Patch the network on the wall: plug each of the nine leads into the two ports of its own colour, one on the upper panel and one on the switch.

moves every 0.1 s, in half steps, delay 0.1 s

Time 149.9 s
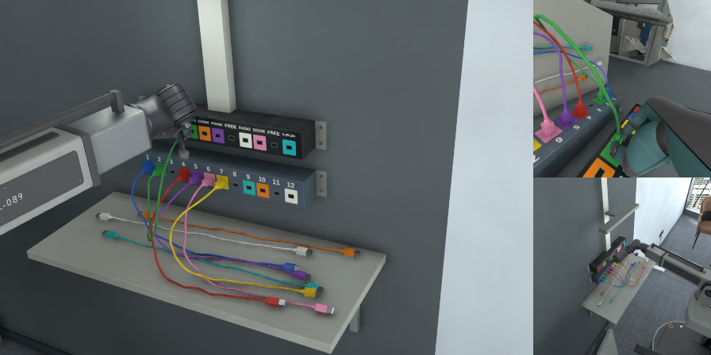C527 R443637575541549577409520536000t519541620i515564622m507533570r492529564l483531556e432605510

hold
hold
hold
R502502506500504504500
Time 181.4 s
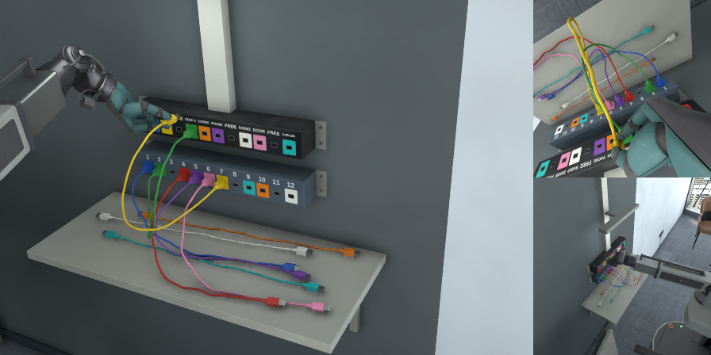C527 R432626571598518505481591538000t514536621i516558622m507532570r492528565l483531557e386594535

R416502557472480485500
R432516548473480483500
R457530537473478483500
R497550516475478483500
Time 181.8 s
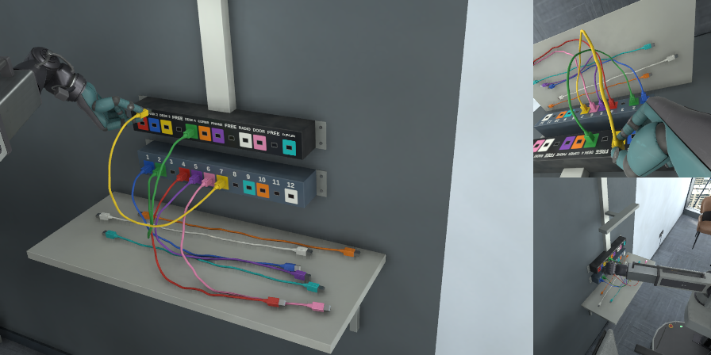C527 R416627582598508517489598517000t514536621i516558622m507532570r492528565l483531557e369597548

R530560499477480483500t508535480i507467484
R550552492482486487500
R548530492490492492500
R532512495
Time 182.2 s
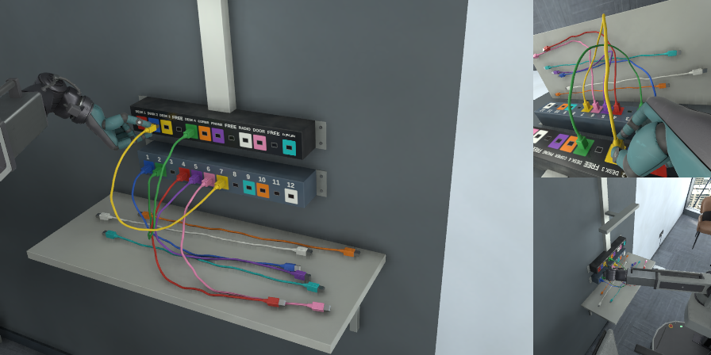C527 R422637583596501528499600501000t514537621i516559622m507532570r492528565l483531557e369609548

R512504498
hold
hold
hold
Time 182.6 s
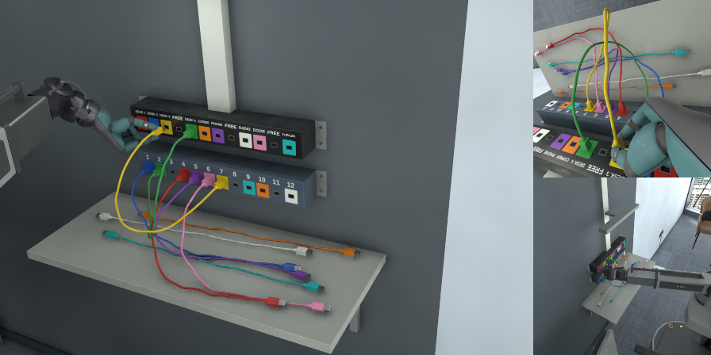C527 R424638583596500528500600500000t514537621i516559622m507532570r492528565l483531557e372611547

hold
R504500498
hold
hold
R504500500
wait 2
R504502504502504498500
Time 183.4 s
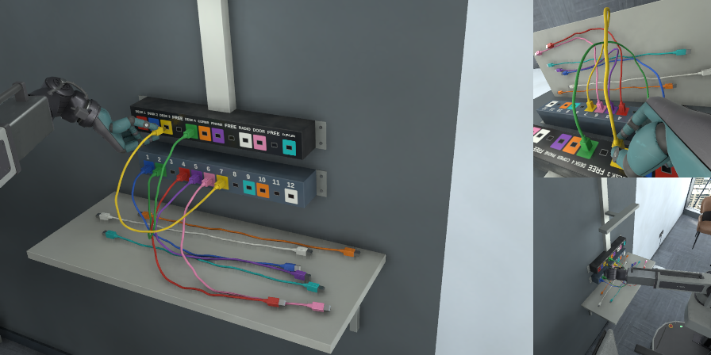C527 R424638583596500528500600500000t514537621i516559622m507532570r492528565l483531557e372611547

R506506506504506498500
R506506504502506498500
hold
hold
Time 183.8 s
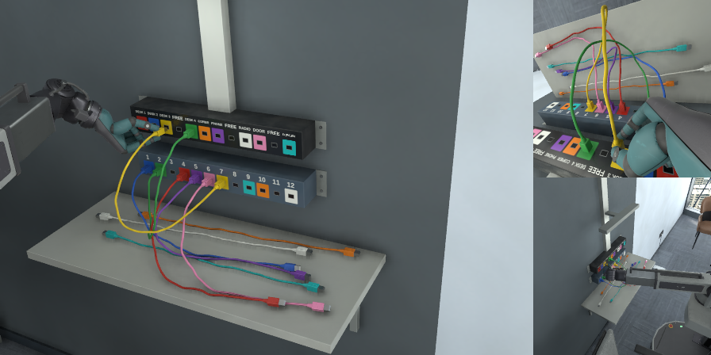C527 R425639583597499525501600501000t514537621i516559622m507532570r492528565l483531557e372612549

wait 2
R504500502
R506500508
R510500514
R510500514
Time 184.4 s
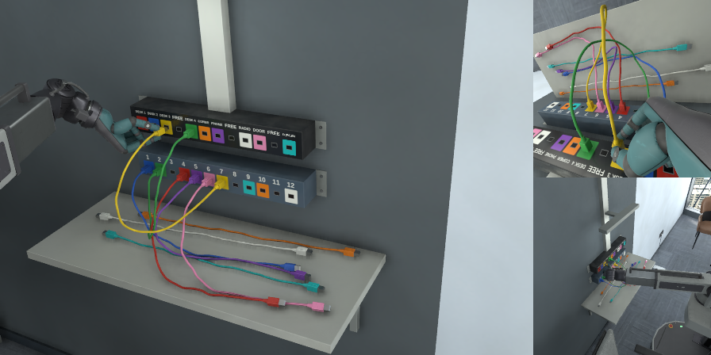C527 R425639584597499525501600501000t514537621i516559622m507532570r492528565l483531557e372612550

R508500510
hold
R506500502
hold
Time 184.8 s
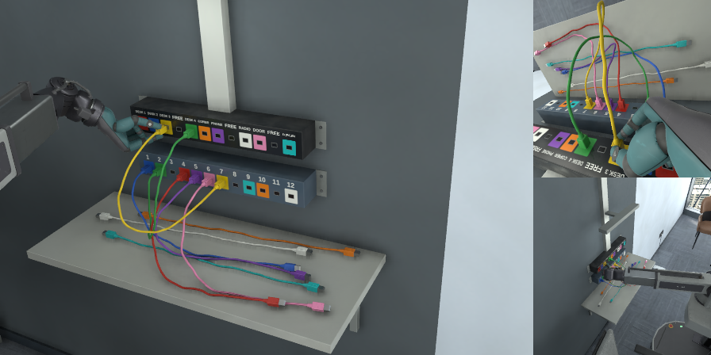C527 R426639586597499525501600501000t516537621i516559622m507532570r492528565l483531557e373612552

hold
hold
R508498506490500502500
R512496512478500503500
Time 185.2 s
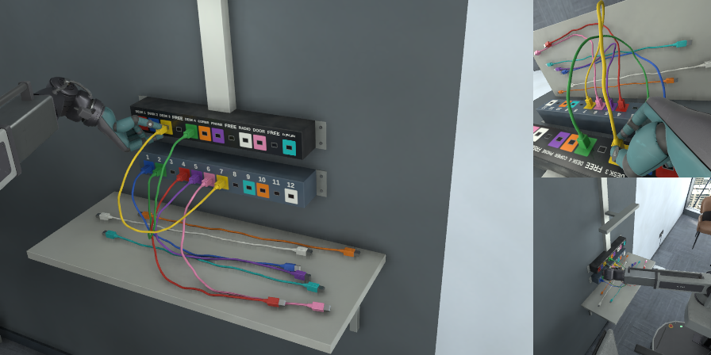C527 R426639586597499525501600501000t516537621i516559622m507532570r492528565l483531557e373612552

R514496514478502503500
R514496514484502501500
R515496517488500502500
R517496519490500502500t503532481i507465483
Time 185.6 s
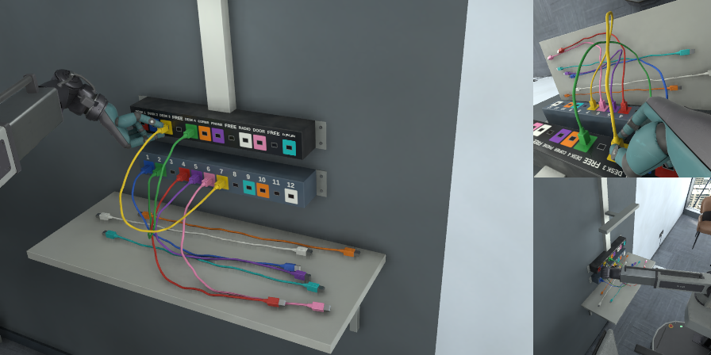C527 R427638588597504524499599487000t518538621i516560622m507532570r492528565l483531557e375610558

R516498515492500500500
Rt501530483i507462482
hold
hold
R510502502512498498500
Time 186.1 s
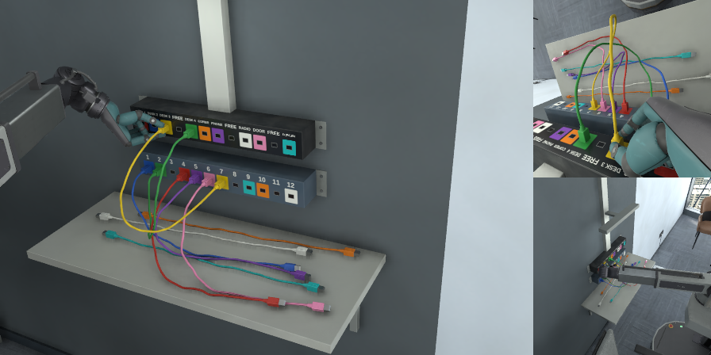C527 R427638588597506523498598482000t519540620i516562622m507532570r492528565l483531557e375610561

R504504496522498497500t500523488i504470488
R504504494524500497500t500508497i501490498r500500499
R504504496518500499500t502501499i500501500r500500501l501500500
R504504496512500498500t502501499i499502500r499500500l500500499
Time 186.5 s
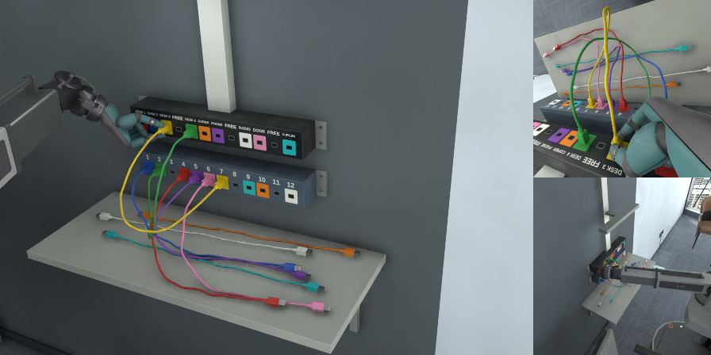C527 R427639588597502524500600494000t518538621i517561622m507532570r492528565l483531557e374611556

R500502496t502502499r500500499l499500500
R484500489502500500500t502502499i500502500r500500499l500500501
R464496487t502500499i500503501l500500501
R450470490506504504500t502499498i500504500
